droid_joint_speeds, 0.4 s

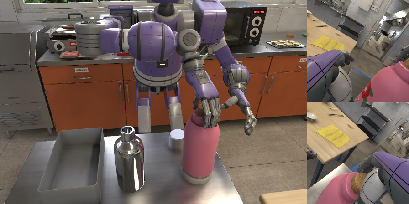R joints 123 21 -93 106 59 -76 75, 520 50 254, -1 0 -100, 96 26 -1, 82, tips 15 -2 124, 21 95 126, 4 95 126, -13 96 122. L joints 12 36 -1 135 30 -43 79, 463 158 184, 42 -78 -47, -88 -47 0, 96, tips 15 30 112, 21 -123 112, 4 -124 113, -12 -125 110. Torso joints 411. Base. Camera 1068 -177 633, -86 11 -50, 13 99 0

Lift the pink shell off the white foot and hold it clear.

[0.07, -0.68, -0.09, -0.66, 0.33, -1.12, 1.72, 0.14, 0.000, 0.000, 0.000, 0.000, 0.000, 0.000, 0.000, 0.000, 0.000, 0.000, 0.000, 0.000, 0.00, 0.00, 0.00, 0.00, 0.00, 0.00, 0.00, 0.00, 0.000, 0.000, 0.000, 0.000, 0.000, 0.000, 0.000, 0.000, 0.000, 0.000, 0.000, 0.000, 0.000, 0.000, 0.000, 0.000]
